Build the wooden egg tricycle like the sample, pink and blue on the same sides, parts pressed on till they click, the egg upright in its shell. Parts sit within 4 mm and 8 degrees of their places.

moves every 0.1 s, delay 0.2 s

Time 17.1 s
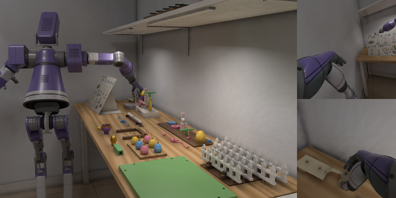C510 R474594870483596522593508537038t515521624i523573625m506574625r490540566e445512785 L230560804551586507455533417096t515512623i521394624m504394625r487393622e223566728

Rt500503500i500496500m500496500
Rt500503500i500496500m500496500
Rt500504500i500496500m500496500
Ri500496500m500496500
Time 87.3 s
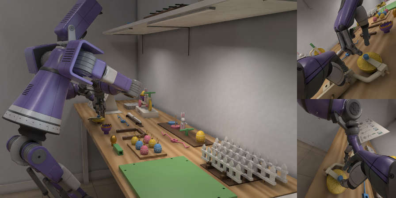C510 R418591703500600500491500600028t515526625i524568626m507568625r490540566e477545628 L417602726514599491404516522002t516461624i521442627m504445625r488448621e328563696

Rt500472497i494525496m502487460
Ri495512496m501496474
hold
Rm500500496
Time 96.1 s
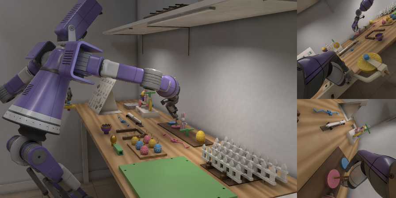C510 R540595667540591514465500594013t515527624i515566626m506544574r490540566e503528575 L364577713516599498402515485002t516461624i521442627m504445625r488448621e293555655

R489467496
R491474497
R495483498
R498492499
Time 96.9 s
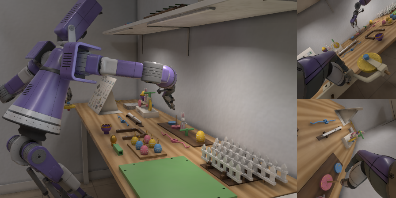C510 R535579665540591514465500594013t515527624i515566626m506544574r490540566e503520568 L364577712516599497402515485002t516461624i521442627m504445625r488448621e293555655

R511530501
R513533502501501500500
R511531503
R509522502
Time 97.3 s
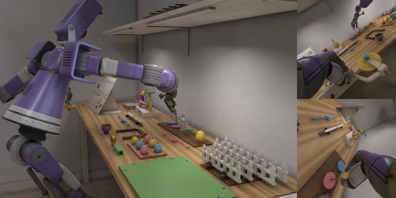C510 R538588666539591514465500594013t515527624i515566626m506544574r490540566e503523571 L364577712516599498402515485002t516461624i521442627m504445625r488448621e293555655

R505511501
hold
hold
hold
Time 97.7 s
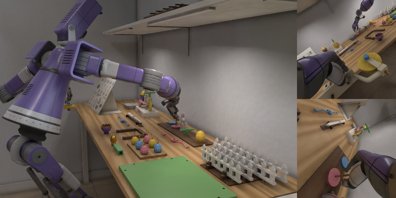C510 R541596667539591515466499594013t515527624i515566626m506544574r490540566e502529575 L364577713516599498402515485002t516461624i521442627m504445625r488448621e293555655

R501500500
Rt500503500i500496500
Rt500505500i500494500
Rt500505500i500494500
Rt500505500i501494500
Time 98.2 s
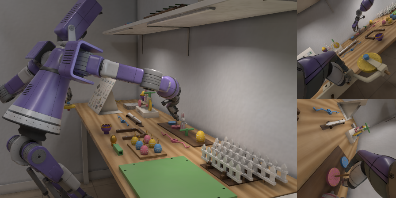C510 R541596667540591515466499594009t515530625i515563626m506544574r490540566e502529575 L364577712516599498402515485002t516461624i521442627m504445625r488448621e293555655

Rt500505500i501494500
Rt500505500i501494500
Rt500505500i501494500
Rt500505500i501494499
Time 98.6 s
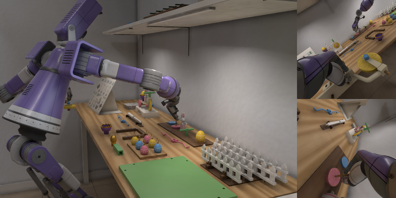C510 R541596667540591515466499594000t515535625i516557626m506544574r490540566e502529575 L364577712516599498402515485002t516461624i521442627m504445625r488448621e293555655

Rt500503499
R500500500t501507497i501492497m500500498r500500498
Rt501509496i501491496m500500497r500500497
Rt501511497i501490497m500500497r500500497
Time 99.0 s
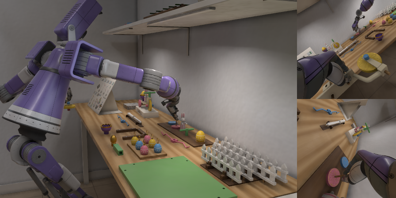C510 R541596667540591515466499594000t515537625i517554626m506544574r490540566e502529575 L364577712516599498402515485002t516461624i521442627m504445625r488448621e293555655

Rm500500497r500500497
Rm500500497r500500497
Ri502490496m500500497r500500497
Rt501508498i501493498
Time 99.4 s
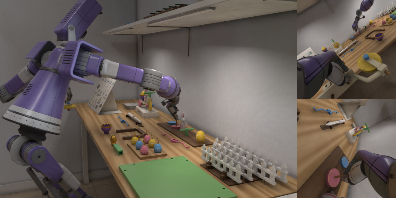C510 R541596667540591515466499594000t515537625i516553626m506544570r490540561e502529575 L364577712516599498402515485002t516461624i521442627m504445625r488448621e293555655

Rt500503499i500498499m500500501r500500501
Rt500499500i500501500m500500502r500500502
Rt500499500i500501500
Rt500499500i499503501
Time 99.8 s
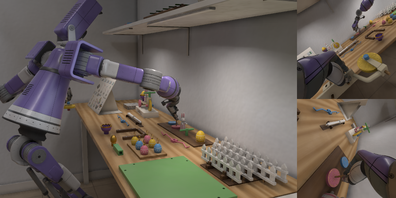C510 R541596667540591515466499594000t514536625i516553626m506544569r490540560e502529575 L364577712516599498402515485002t516461624i521442627m504445625r488448621e293555655

Rt500499499i499505500
Rt501496499i499510500m500500501r500500501
Rt501491499i499514499m500500502r500500503
Rt501492500i499511499m500500503r500500503
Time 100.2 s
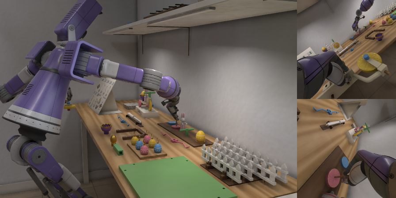C510 R541596667540591515466499594001t514534625i516554626m506544570r490540562e502529575 L364577712516599498402515485002t516461624i521442627m504445625r488448621e293555655

Rt500497500r500500503
Rm500500502
hold
hold
hold
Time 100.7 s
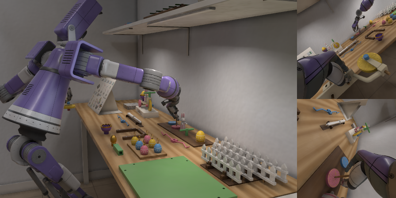C510 R541596667540591515466499594014t515527624i515567626m507544574r490540566e502529575 L364577712516599498402515485002t516461624i521442627m504445625r488448621e293555655

R499499500
R496491498e502491495
R493481497
R490471496i500499500
R488468496
R490470496
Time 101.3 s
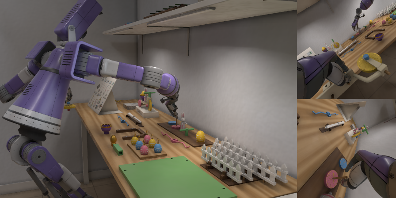C510 R539591666540591515466499594014t515527624i515567626m507544574r490540566e503526573 L364577712516599498402515485002t516461624i521442627m504445625r488448621e293555655

R493477497
R497488498
R499495500
hold
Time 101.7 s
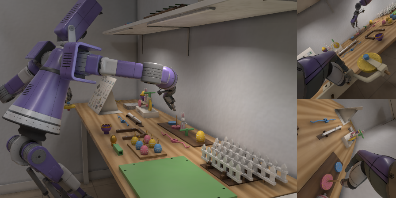C510 R536580665540590515466499594013t515527624i515566626m507544574r490540566e503520567 L364577712516599498402515485002t516461624i521442627m504445625r488448621e293555655

hold
R503510501
R506521501500499500500
R510531502499499500500
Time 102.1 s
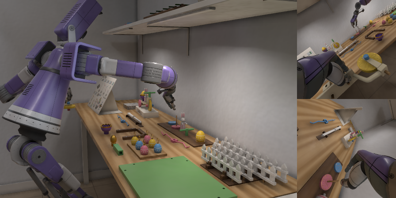C510 R536580665540591515466499594013t515527624i515566626m507544574r490540566e503520567 L364577712516599498402515485002t516461624i521442627m504445625r488448621e293555655

R513533503e499513515
R512529503e499512514
R509522502e499510511
R504512501
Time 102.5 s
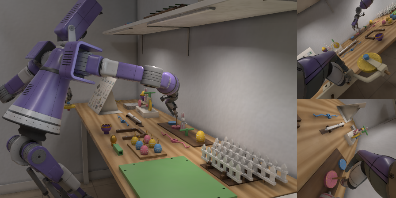C510 R540592665539591514465500594013t515527624i515566626m507544574r490540566e503525572 L364577712516599498402515485002t516461624i521442627m504445625r488448621e293555655

R502504501
hold
hold
Rt500503500i500496500
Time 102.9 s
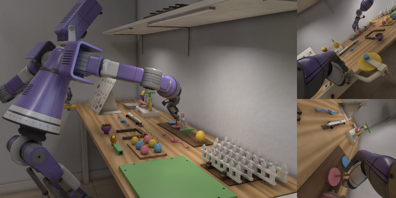C510 R542596666540591514465500594013t515527624i515566626m507544574r490540566e503528575 L364577712516599498402515485002t516461624i521442627m504445625r488448621e293555655

Rt500505500i500494500
Rt500505500i500493500
Rt500504500i501493500
Rt500504500i501493500
Rt500504500i501493500
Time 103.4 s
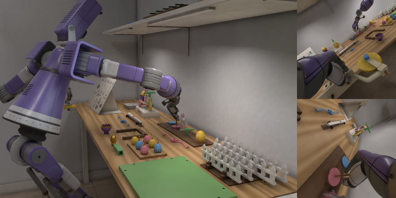C510 R542596666540591514465500594006t515531624i515561626m507544574r490540566e503528575 L364577712516599498402515485002t516461624i521442627m504445625r488448621e293555655

Rt500504500i501494499
Rt500505500
Rt500503499i500495499
Rt501507497i501492497m500500498r500500498
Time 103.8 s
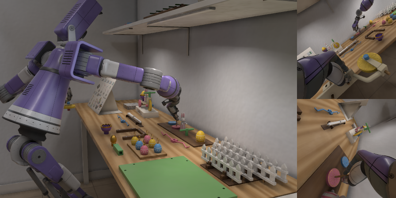C510 R542596666540591514465500594000t515535625i516554626m506544574r490540566e503528575 L364577712516599498402515485002t516461624i521442627m504445625r488448621e293555655

Rt501508497i502490497m500500497r500500497
Rt501510497i502490497m500500497r500500497
Rm500500497r500500497
Rm500500497r500500497
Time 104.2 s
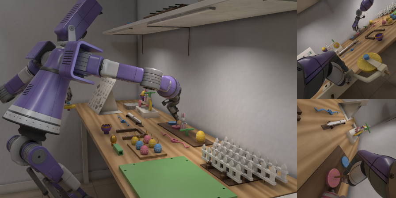C510 R542596666540591514465500594000t515536624i517552626m507544572r490540564e503528575 L364577712516599498402515485002t516461624i521442627m504445625r488448621e293555655

Rt501509497m500500497r500500497
Rt501507498i501494498
Rt500502499i500498499m500500501r500500501
Rt500499500i500501500m500500502r500500502
